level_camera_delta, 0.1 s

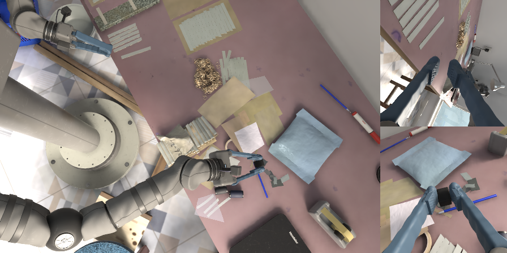R 209 933 70, 87 47 13, 15 0 -99, 20. L -286 940 459, 90 41 -16, 40 -91 -7, 15. Camera 1750, 0 98 20, 100 0 0

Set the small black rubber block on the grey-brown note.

R488498502500497500492 L500500500
